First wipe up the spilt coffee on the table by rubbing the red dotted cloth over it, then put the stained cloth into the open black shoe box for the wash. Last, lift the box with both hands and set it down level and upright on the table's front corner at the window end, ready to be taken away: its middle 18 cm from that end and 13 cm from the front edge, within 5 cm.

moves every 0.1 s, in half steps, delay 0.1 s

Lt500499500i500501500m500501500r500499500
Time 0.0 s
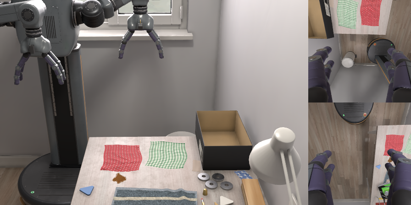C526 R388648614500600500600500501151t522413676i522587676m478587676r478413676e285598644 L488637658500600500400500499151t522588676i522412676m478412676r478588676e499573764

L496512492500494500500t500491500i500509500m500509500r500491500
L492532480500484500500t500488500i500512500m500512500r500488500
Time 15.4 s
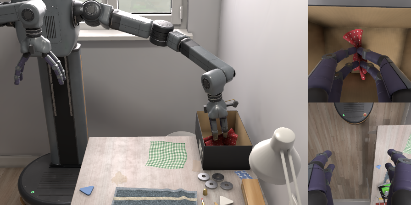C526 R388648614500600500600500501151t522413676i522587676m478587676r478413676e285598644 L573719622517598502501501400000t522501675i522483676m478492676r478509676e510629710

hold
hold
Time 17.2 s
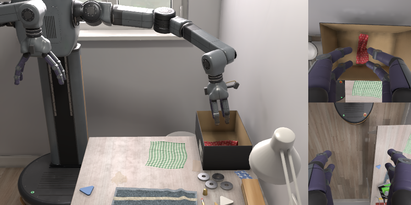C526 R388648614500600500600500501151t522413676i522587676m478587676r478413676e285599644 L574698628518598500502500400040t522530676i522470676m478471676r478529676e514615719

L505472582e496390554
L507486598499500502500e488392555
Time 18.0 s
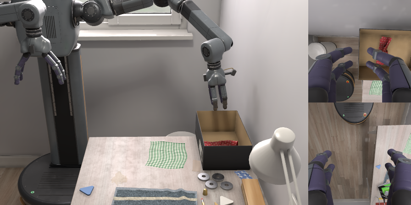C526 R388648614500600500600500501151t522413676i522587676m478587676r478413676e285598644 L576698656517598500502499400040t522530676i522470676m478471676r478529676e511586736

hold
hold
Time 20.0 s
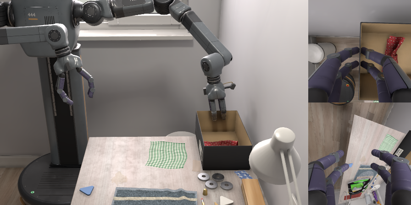C526 R427669614530594487592475531072t522449676i522541676m478541676r478459676e300612640 L576713656518598500501500400000t522510677i522491677m478490676r478511676e513594732

R552528500490488486500t500512500i500494500m500494500r500506500e520518499 Lt500493497i500512495m500508496r500491496
R552530500492488487500t500512500i500496500m500496500r500504500e520518499 Lt500487495i500520491m500516492r500483492
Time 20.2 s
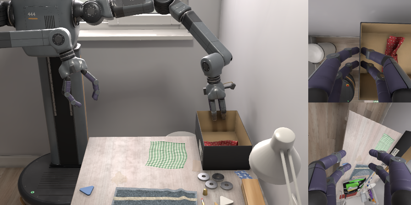C526 R433672614535592485589472535059t522456676i522534676m478534676r478466676e302615640 L576713656518598500501500400000t522510676i522491677m478490676r478510676e514594732

R553530501492488487500t500501499i500497499m500497499r500503499 Lt500483492i500526487m500522489r500478488
R553528501492490487500t500505498i500490497m500490497r500510497 Li500525487
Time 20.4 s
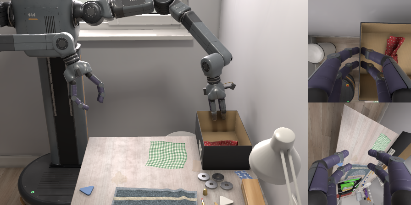C526 R439675614540590484586469540050t522463676i522533676m478533676r478467676e305616640 L576714657518598501501500400000t522509676i522492676m478492675r478509676e513594732

R553530501492490487500t500502500i500499500m500499500r500501500 L500498500499500502500m500520490r500479489
R552530500490488486500t500509499i500492498m500492498r500508498 L500490500501498506500
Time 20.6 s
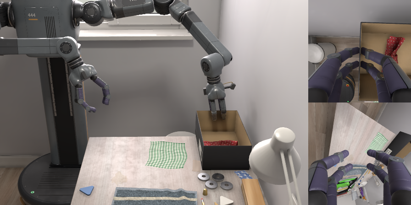C526 R445678614544588483583466545045t522463675i522528675m478528675r478472675e308619640 L576713656518598500501500400000t522509676i522492676m478492675r478508675e513594732

R553530501490488486500t500513497i500487496m500487496r500513496 L498480499504498512500
R553528501492488487500t500499500i500503500m500503500r500497500 L475484497502496511500
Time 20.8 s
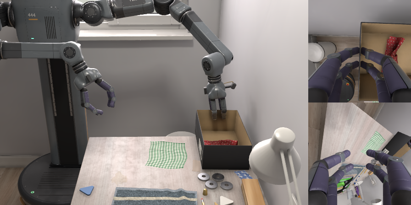C526 R451681614550585483579464550039t522468675i522526675m478526675r478474675e311622641 L576712657515599501502501400000t522509676i522492676m478492675r478508675e513595732

R553530501492490487500t500498501i500508502m500508502r500492502 L450492501501494506500
R552526500492490487500 L434496503502492501500
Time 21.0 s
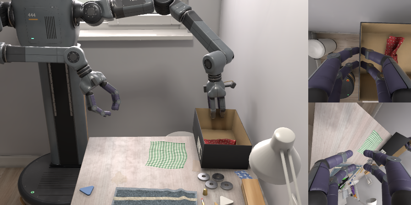C526 R458684615554582483575462554033t522471674i522523673m478523673r478477673e314625641 L573711656511599502503502400000t522509676i522492676m478492675r478508675e513595732

R549522500494490488500 L432496503502492501500
R544518500496494492500e534510507 L430496502500492503500
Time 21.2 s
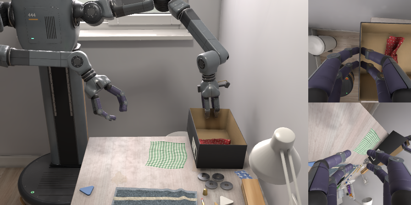C526 R465688615559579483570460559043t522468676i522531676m478531676r478469676e319629643 L564710657511599503507502400000t522509676i522492676m478492675r478508675e512589734

R539516501 L430498499500490503500
R536512501 L425500496500488503500
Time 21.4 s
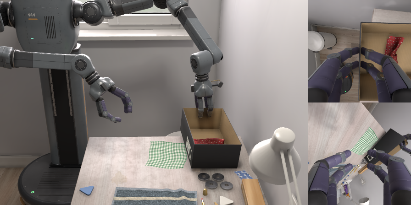C526 R470689615560578483569460560044t522468676i522531676m478531676r478469676e323630643 L556710657511599503511502401000t522509676i522492676m478492675r478508675e512586735

R534512500 L421500493499486502500
R536510498 L418496491500486500500
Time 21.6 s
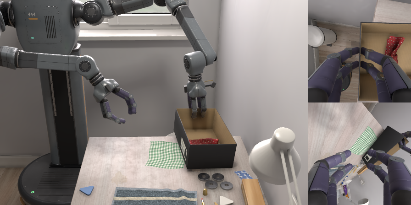C526 R473691615560578483569460560044t522468676i522531676m478531676r478469676e325630644 L550710656510599504515502401000t522509676i522492676m478492675r478508675e511585735

R536510501 L418498491502486501500
R536510501 L418500488500486503500e499498502
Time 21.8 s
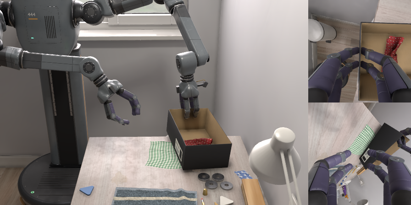C526 R477692614560578483569460560044t522468676i522531676m478531676r478469676e330631645 L541710655511599504520502402000t522509676i522492676m478492675r478508675e510582735

R537510499 L420500488499486502500
R538510502 L419498487499486502500
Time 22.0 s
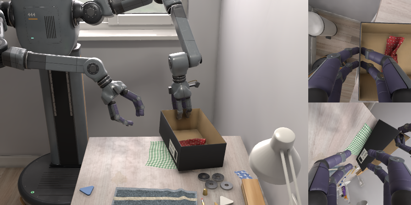C526 R481693614560578483569459560044t522468676i522531676m478531676r478469676e334631646 L532710654510599505526502403000t522509676i522492676m478492675r478508675e510582735

R538508502 L419498487502486501500
R534508500 L419498487502486501500
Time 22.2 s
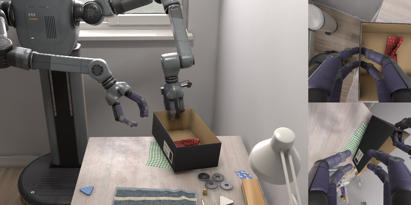C526 R485694615560578483569459560044t522468676i522531676m478531676r478469676e339632648 L523710653510599505531502405000t522509676i522492676m478492675r478508675e510581734

R530508499 L420500488500486503500
R519506501 L428500488499488502500
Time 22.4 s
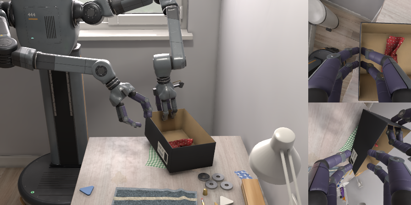C526 R489695615560578483569459560044t522468676i522531676m478531676r478469676e343632650 L514710651510599506536502407000t522509676i522492676m478492675r478508675e510582733

L441500490499492502500
L465498495500496503500
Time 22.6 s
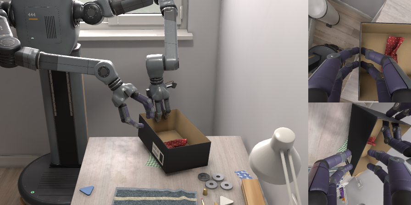C526 R491696615560578483569460560044t522468676i522531676m478531676r478469676e346632651 L507710650509599506540502408000t522509676i522492676m478492675r478508675e511583732

hold
L498500499
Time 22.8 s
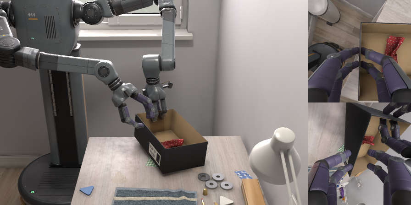C526 R491696615560578483569459560044t522468676i522531676m478531676r478469676e346633651 L504710649508599506541502409000t522509676i522492676m478492675r478508675e511584731

L500500500500500500500
hold
